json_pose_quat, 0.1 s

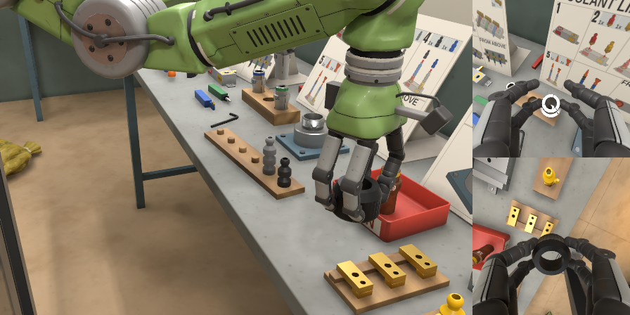R 382 -438 149, -1 0 -100, -89 -45 0, 38, tips 18 -27 145, 18 27 146, -18 28 146, -18 -27 146. L 574 169 198, 67 35 -65, 46 -89 -1, 37, tips 18 27 146, 18 -26 146, -18 -20 147, -18 20 147. Base. Camera 63 -880 456, 31 84 -43, 94 -35 0
{"right": {"position": [0.382, -0.438, 0.149], "rotation": [0.001, 0.850, -0.526, -0.003], "gripper": 0.038, "thumb": [0.018, -0.027, 0.145], "index": [0.018, 0.027, 0.146], "middle": [-0.018, 0.028, 0.146], "ring": [-0.018, -0.027, 0.146]}, "left": {"position": [0.574, 0.169, 0.198], "rotation": [0.102, -0.884, -0.213, -0.403], "gripper": 0.037, "thumb": [0.018, 0.027, 0.146], "index": [0.018, -0.026, 0.146], "middle": [-0.018, -0.020, 0.147], "ring": [-0.018, 0.020, 0.147]}, "base": [0.000, 0.000, 0.000]}

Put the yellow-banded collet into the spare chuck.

{"right": {"gripper": 0.023, "thumb": [0.018, 0.004, 0.132], "index": [0.022, -0.017, 0.123], "middle": [-0.014, -0.017, 0.122], "ring": [-0.014, 0.017, 0.124]}, "left": {"position": [0.574, 0.115, 0.198], "rotation": [0.065, -0.898, -0.145, -0.411], "gripper": 0.038, "index": [0.018, -0.027, 0.146], "middle": [-0.018, -0.003, 0.140], "ring": [-0.018, 0.003, 0.140]}}
